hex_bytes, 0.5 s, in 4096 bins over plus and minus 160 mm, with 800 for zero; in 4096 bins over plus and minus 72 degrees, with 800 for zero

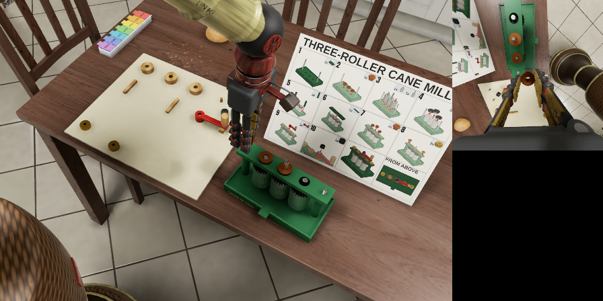R 53 678 514, -1 100 0, -58 0 -82, 31. Camera 898, 1 82 57, 100 -1 0

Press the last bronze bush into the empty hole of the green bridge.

D076E57F5800800800D24
